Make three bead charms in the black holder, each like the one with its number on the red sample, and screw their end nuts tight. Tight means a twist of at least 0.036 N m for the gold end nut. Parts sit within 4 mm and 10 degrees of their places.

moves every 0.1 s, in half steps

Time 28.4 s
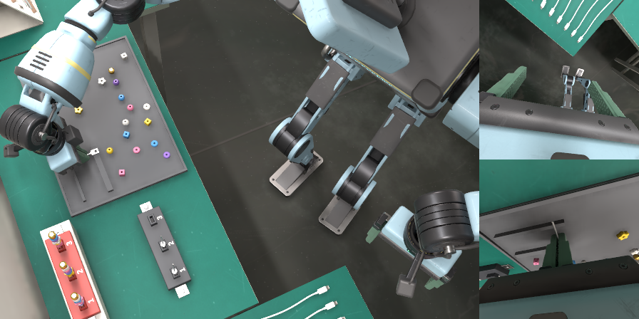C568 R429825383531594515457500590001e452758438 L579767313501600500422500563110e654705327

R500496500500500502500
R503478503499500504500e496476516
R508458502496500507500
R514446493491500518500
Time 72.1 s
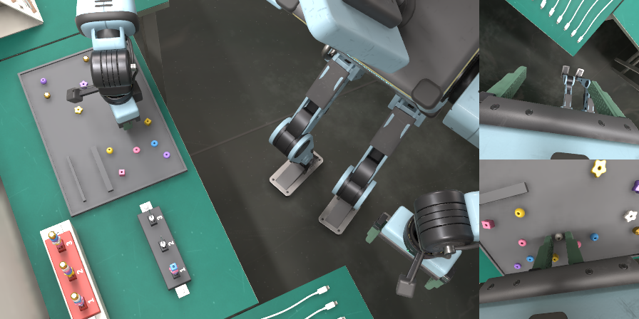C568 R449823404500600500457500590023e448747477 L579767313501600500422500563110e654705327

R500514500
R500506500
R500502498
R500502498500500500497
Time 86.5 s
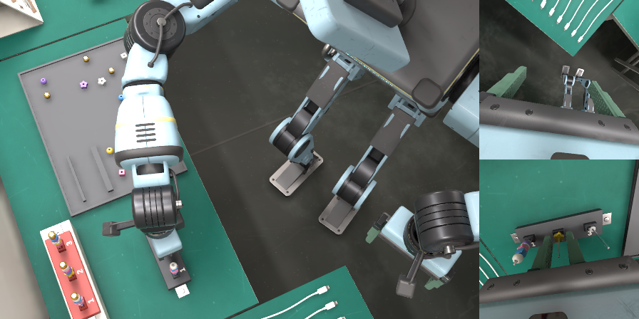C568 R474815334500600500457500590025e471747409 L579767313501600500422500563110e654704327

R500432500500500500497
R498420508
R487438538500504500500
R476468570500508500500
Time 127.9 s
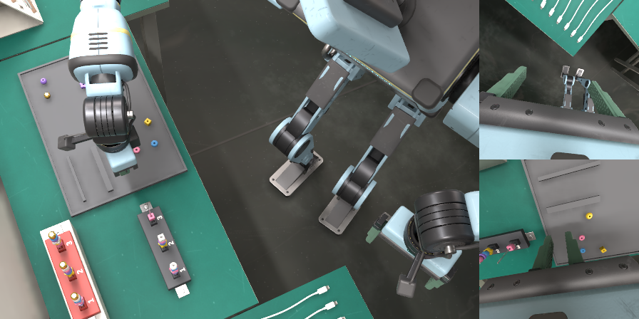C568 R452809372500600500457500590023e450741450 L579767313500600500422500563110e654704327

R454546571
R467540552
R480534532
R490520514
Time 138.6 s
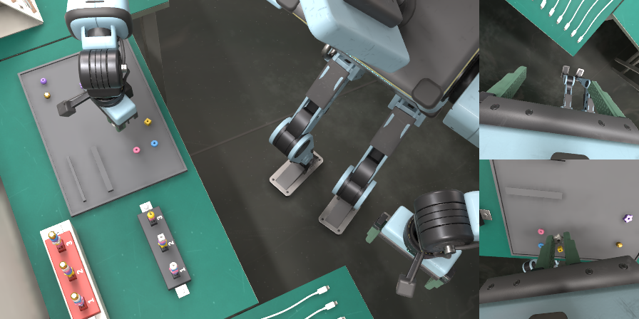C568 R448808393500600501433500574017e448742468 L579767313501600500422501563110e654704327

R537480410498522500500
R537478410498522500500e516476411
R537478410500520500500
R537478408500518500500
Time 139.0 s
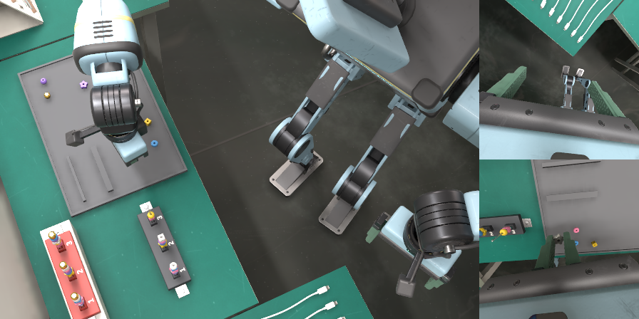C568 R455804375500600500445500583017e451737448 L579767313501600500422501563110e654704327

R537482410498518500500
R534488412498514500500
R532496419500510502500
R526502434500506502500
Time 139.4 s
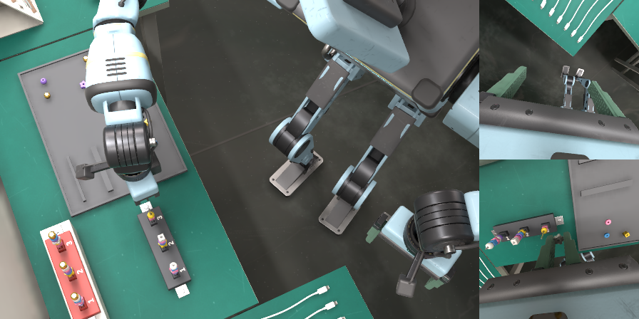C568 R463801355500600500455500589017e459737429 L579767313501600500422501563110e654704327

R517504455
R507502479
R501500494
hold
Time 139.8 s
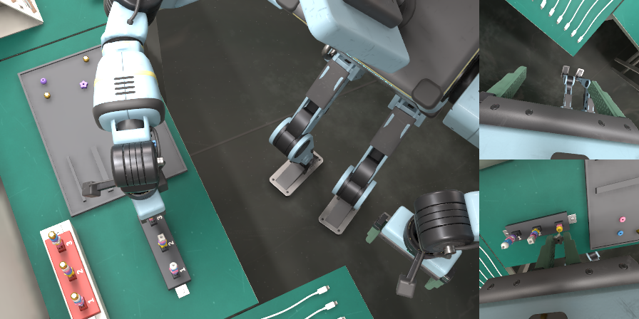C568 R466801347500600501457499590017e462738423 L579767313501600500422500563110e654704327

hold
R503506503
R505512505
R503514505
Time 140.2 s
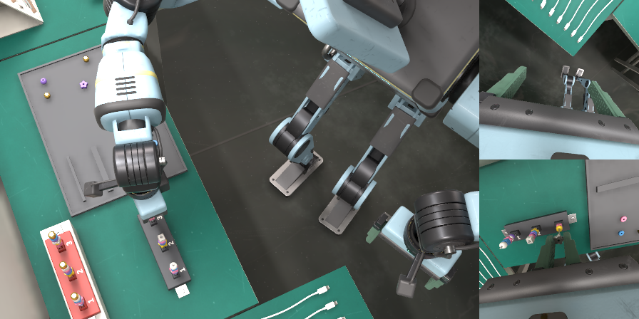C568 R467803348500600500457500590017e461739423 L579767313501600500422500563110e654704327

R502512500
R500510500
R500510500
hold
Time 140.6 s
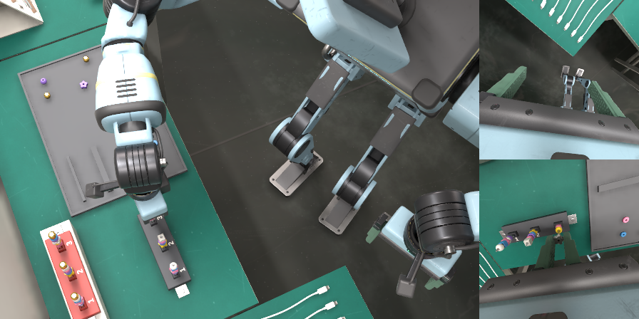C568 R467805348500600500457500590017e461740423 L579767313501600500422500563110e654704327

hold
hold
R500514500e500502498
R500528500e500506498
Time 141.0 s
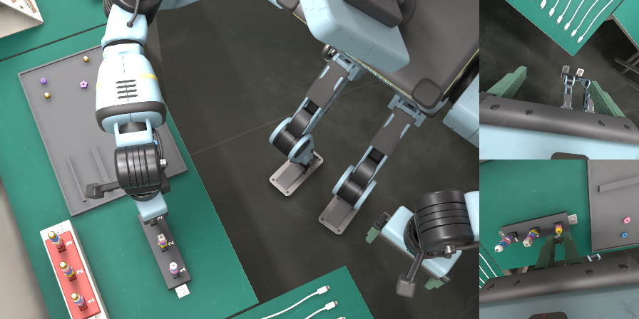C568 R467806348500600500457500590017e461740423 L579767313501600500422500563110e654704327

R500532500
R500526500
R500516500
R500510500500500500508
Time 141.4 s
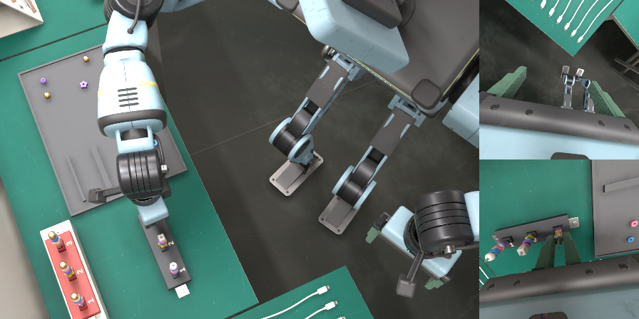C568 R467812348500600500457500590017e461743423 L579767313501600500422500563110e654705327

hold
hold
hold
R500496500
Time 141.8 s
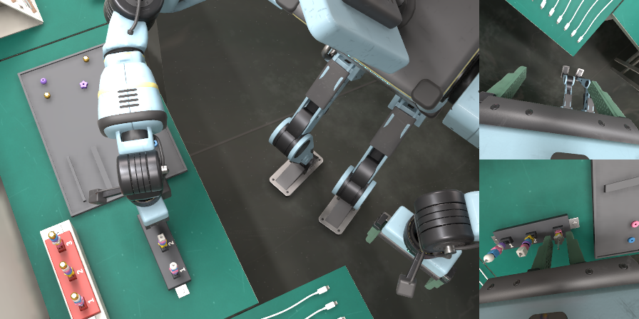C568 R467813348500600500457500590025e461743423 L579767313501600500422500563110e654704327

R500478500
R497458503
R485448519500500500497
R468452539
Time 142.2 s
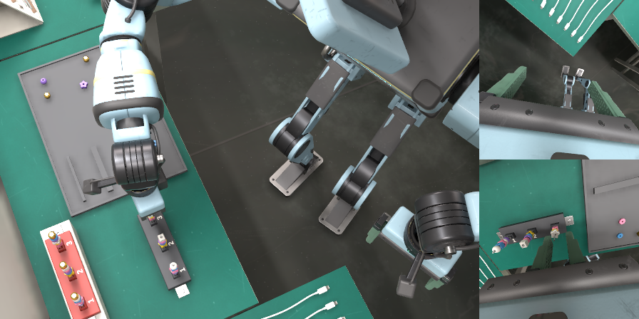C568 R465803351500600500457500590022e460739425 L579767313501600500422500563110e654705327

R450476560500502500500
R438502575500504500500e465498574
R432516582500506498500e468500581
R432518582500506500500
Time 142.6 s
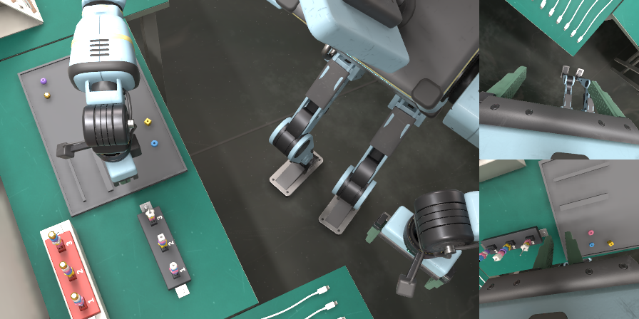C568 R451804367500600500460500592022e453738441 L579767313501600500422500563110e654704327

R432518582500506500500
R432518582500506500500
R432518582500506500500
R433516580502506500500
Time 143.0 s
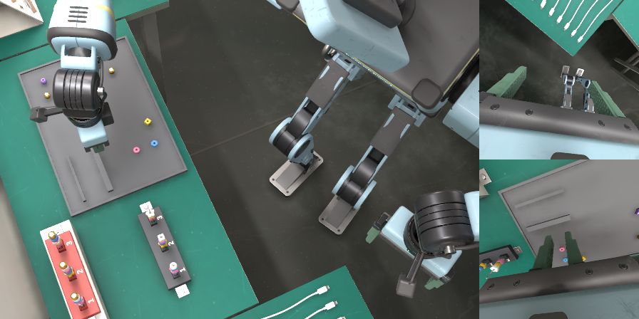C568 R437808385500600499464501593022e449741459 L579767313501600500422500563110e654704327

R432516582502506500500e494510565
R432516582500506500500e498512567
R432516582500506500500e500512560
R432518582502506500500
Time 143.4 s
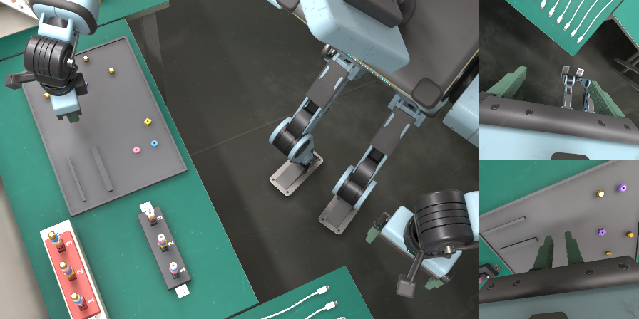C568 R422811404500600500468500595022e448744473 L579767313501600500422500563110e654704327

R433516580500506500500
R433518580500506500500
R435522579
R441526572502504500500
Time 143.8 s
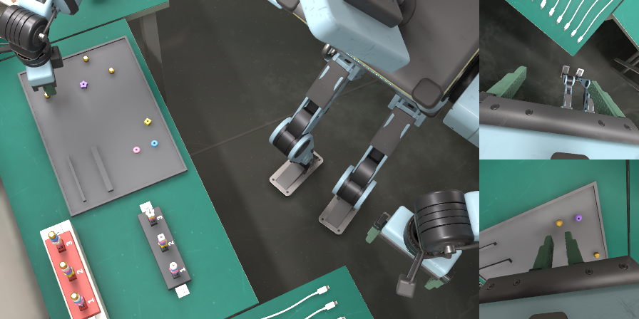C568 R407816421500600500472500596022e449748484 L579767313501600500422500563110e654704327

R456528555
R471524536
R485514519
hold
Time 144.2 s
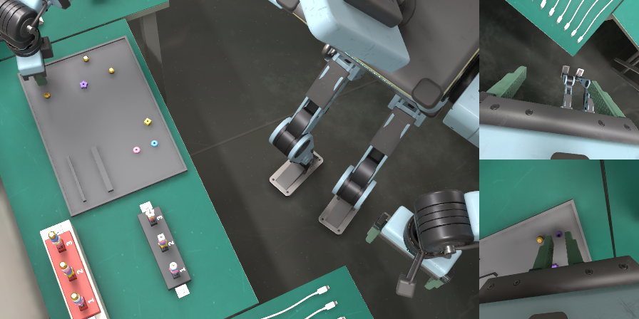C568 R402820428501600500473500596022e449751486 L579767313501600500422500563110e654704327

hold
hold
R500510498
R500520500
R500522500
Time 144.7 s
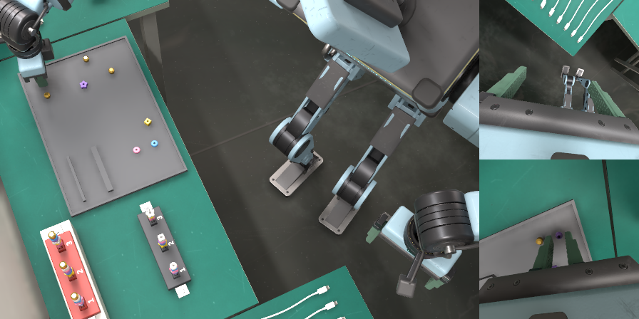C568 R402822428500600500473500596022e449752486 L579767313501600500422500563110e654704327

R502518500
R502512500
R500508500
Re499492498
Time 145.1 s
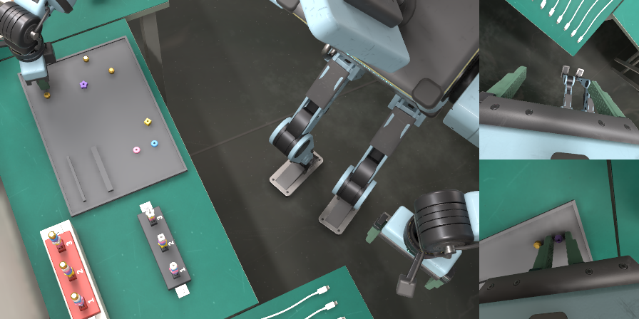C568 R402825428500600501473500596022e449753486 L579767313501600500422500563110e654704327

hold
hold
R500500500500500500497
hold
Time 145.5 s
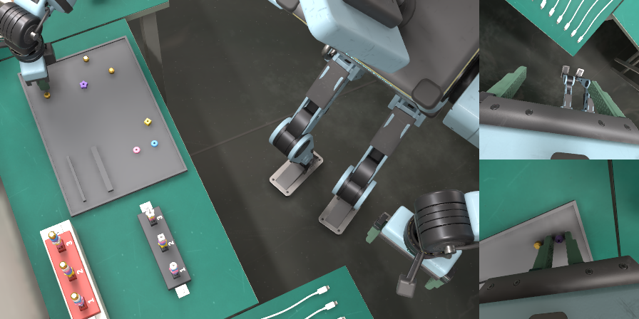C568 R402825428500600500473500596021e449751485 L579767313501600500422500563110e654704327

hold
R500500500500500500497
hold
R500500500500500500497
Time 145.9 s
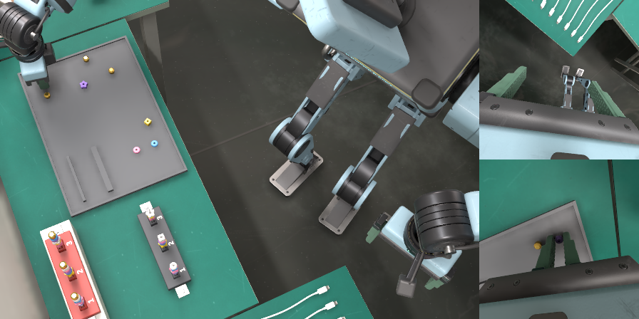C568 R402825428500600500473500596016e449751485 L579767313501600500422500563110e654704327

hold
R500500500500500500497
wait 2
R500496500
R500478500
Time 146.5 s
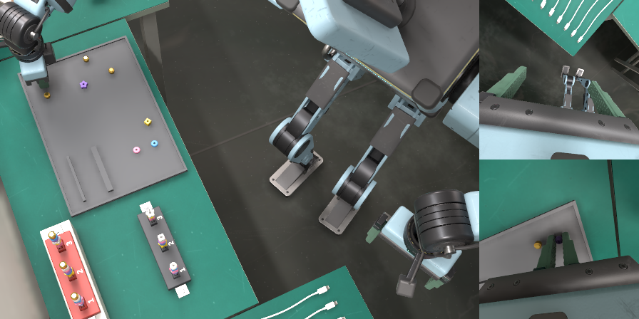C568 R402824428500600501473500596013e449751485 L579767313501600500422500563110e654704327

R505460495
R524454471
R542456445500498500500
R557466429500496500500
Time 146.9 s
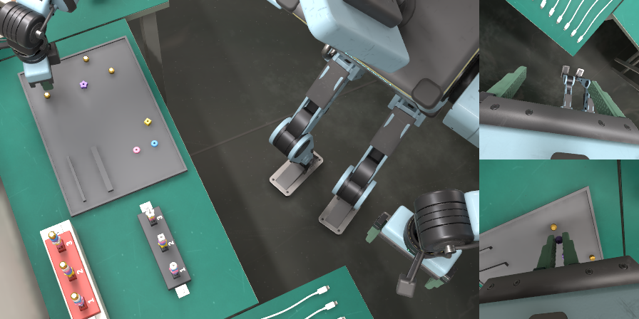C568 R409815420500600500472500596013e449749485 L579767313501600500422500563110e654704327

R562476425500496500500
R563482421500494500500e495480453
R563484421500494500500
R563482421499494498500
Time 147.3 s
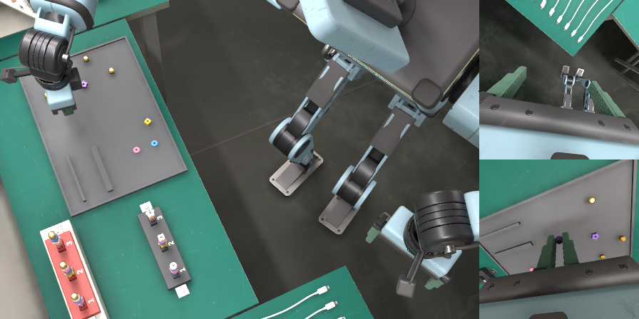C568 R422811402499600500468500595013e448745475 L579767313501600500422500563110e654704327

R565482419499494498500
R565482421500494500500
R565482421500494500500e506480435
R565482421500494500500e509478430
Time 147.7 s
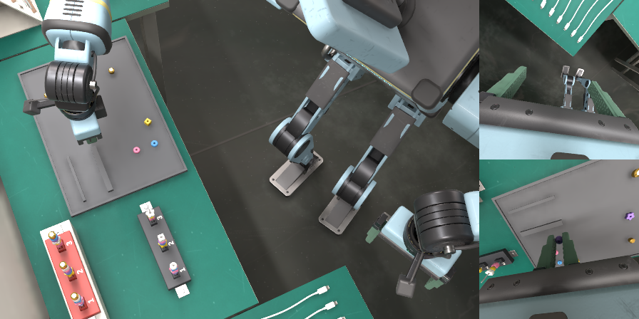C568 R437807385500600500464500593013e448741462 L579767313501600500422501563110e654704327

R563480421500494500500e512484427
R563482421498494500500e516484428
R563484421498494500500
R563482419500494500500
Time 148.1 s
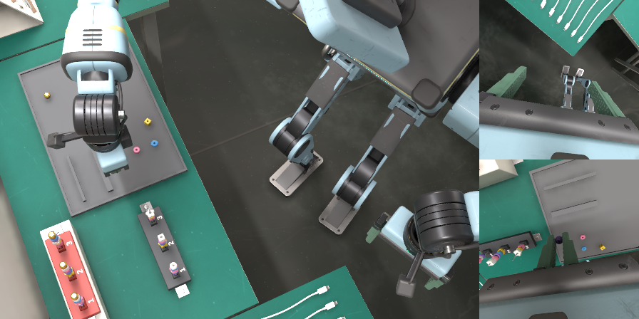C568 R450802367500600500459500591013e452738445 L579767313501600500422501563110e654704327

R565484421500496498500
R562490423500496500500
R557496429
R547502444498498500500
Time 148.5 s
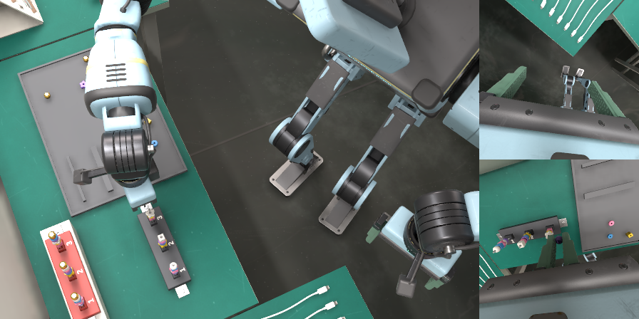C568 R464801351500600500457499590013e459738428 L579767313501600500422500563110e654704327

R532504461e522500462
R515502481e513494481
R503500495e503498497
hold
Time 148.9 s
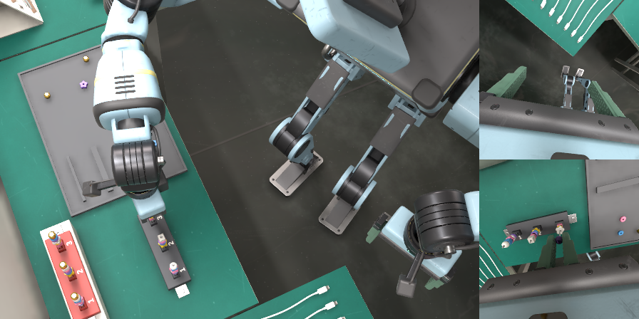C568 R467801347500600500457500590013e462737423 L579767313501600500422500563110e654704327

hold
R502506500
R506514501
R504514501
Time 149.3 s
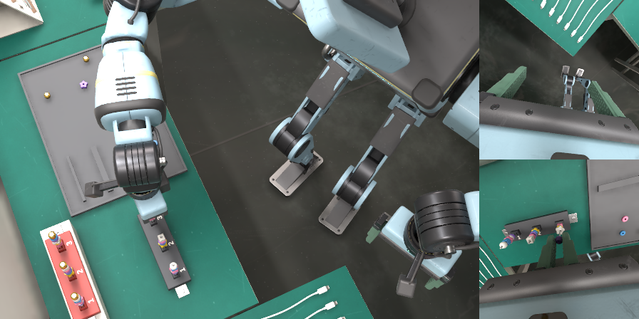C568 R467803347500600500457500590013e462738423 L579767313501600500422500563110e654704327

R502510500
R500510500
R500510502
hold
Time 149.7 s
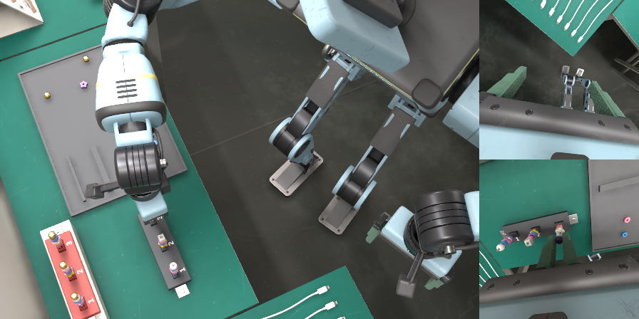C568 R467805347500600500457500590013e461739423 L579767313501600500422500563110e654704327

R500502500
hold
hold
R502510500
R501518502
